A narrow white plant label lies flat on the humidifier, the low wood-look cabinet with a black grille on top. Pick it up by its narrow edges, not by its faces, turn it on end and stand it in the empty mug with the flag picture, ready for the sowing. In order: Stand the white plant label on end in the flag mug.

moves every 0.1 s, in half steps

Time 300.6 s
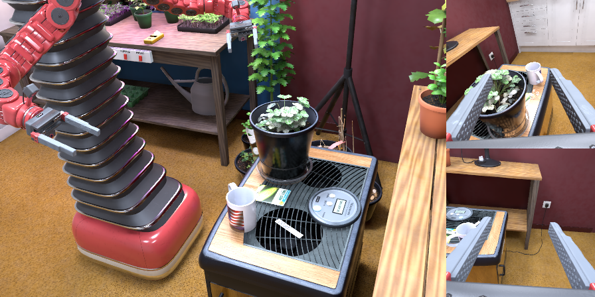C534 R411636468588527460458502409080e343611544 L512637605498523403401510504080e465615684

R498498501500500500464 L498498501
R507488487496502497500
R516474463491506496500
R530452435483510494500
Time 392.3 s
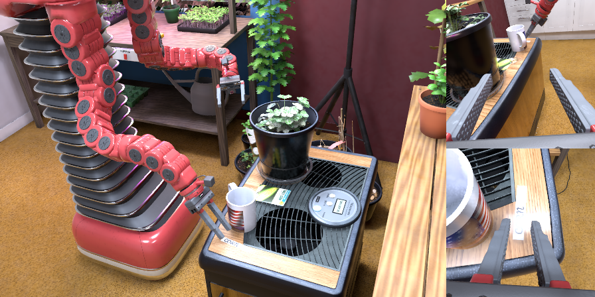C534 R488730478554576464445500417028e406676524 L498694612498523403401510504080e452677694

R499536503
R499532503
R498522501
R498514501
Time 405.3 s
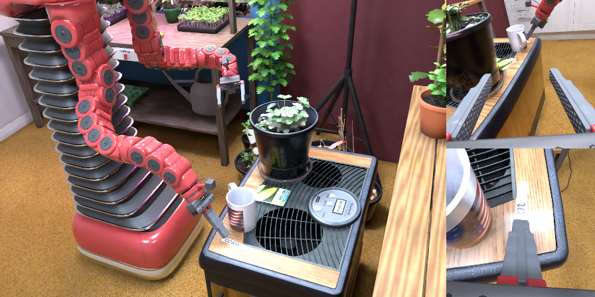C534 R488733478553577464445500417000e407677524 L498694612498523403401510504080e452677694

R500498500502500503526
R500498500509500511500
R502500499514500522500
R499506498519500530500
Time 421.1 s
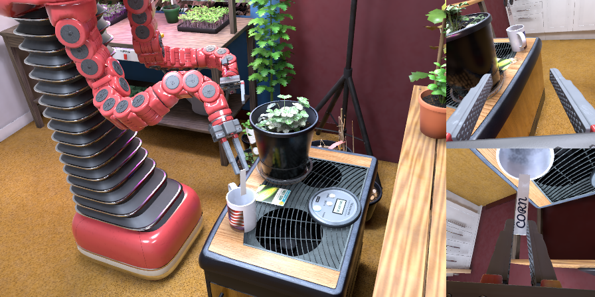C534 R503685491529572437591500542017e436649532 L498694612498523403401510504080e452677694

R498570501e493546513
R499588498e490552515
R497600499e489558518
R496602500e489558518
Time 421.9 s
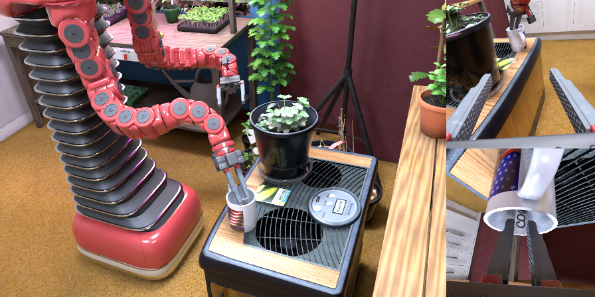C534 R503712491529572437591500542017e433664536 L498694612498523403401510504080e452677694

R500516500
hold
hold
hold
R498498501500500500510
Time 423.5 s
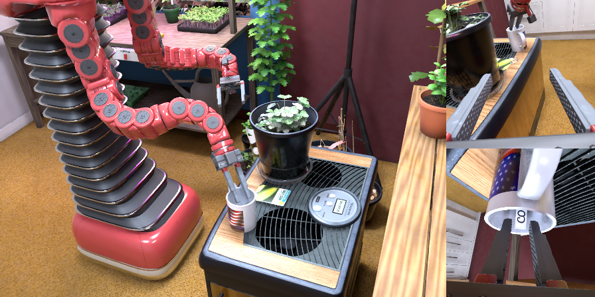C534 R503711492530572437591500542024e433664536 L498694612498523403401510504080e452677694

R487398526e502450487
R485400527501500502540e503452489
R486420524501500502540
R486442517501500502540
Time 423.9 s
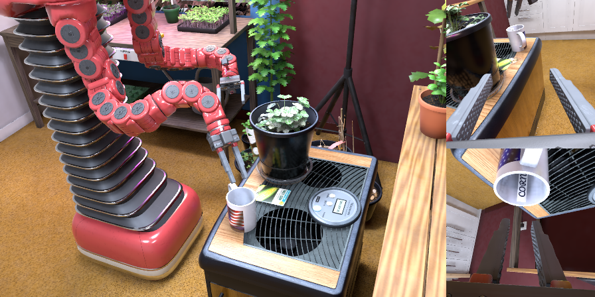C534 R501694496530572437590500543037e432656534 L498694612498523403401510504080e452677694

R494466510500500500540
R495484503500502500529
hold
R498496501500500500500
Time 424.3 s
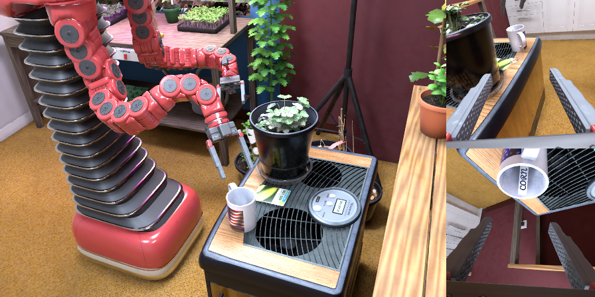C534 R500690498529572437591500542080e433654534 L498694612498523403401510504080e452677694

hold
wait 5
R499498503
hold
hold
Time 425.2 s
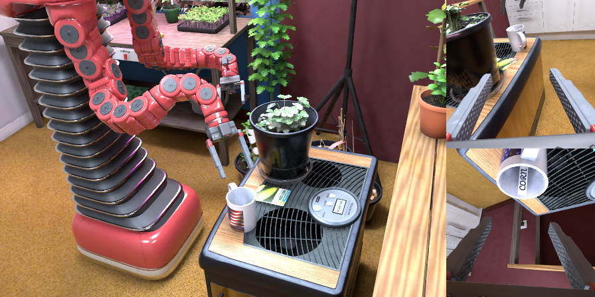C534 R500690498530572437590500543080e433654534 L498694612498523403401510504080e452677694

hold
hold
hold
hold
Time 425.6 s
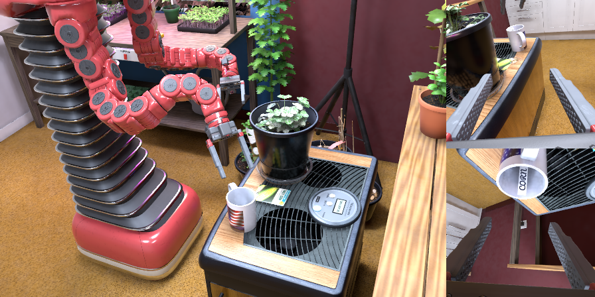C534 R500690498530572437590500543080e433654534 L498694612498523403401510504080e452677694

hold
hold
hold
hold
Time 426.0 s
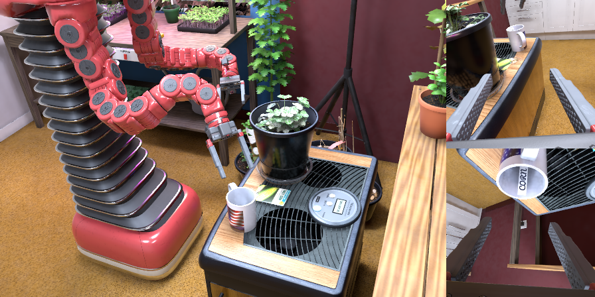C534 R500690498530572437590500543080e433654534 L498694612498523403401510504080e452677694

done
